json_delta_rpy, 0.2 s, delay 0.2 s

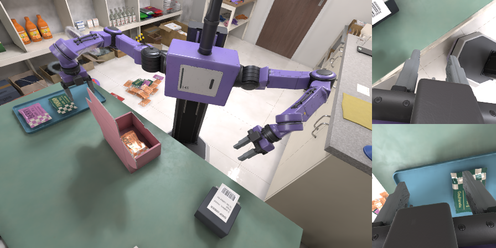R 244 -542 909, 0 1 -100, 78 -62 -1, 88. L 442 202 934, 14 -52 -84, -96 -27 0, 44. Base. Camera 851 -50 1502, -67 3 -74, -11 98 14

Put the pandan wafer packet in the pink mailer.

{"right": {"position": {"x": 0.8, "y": -44.3, "z": -11.9}}}
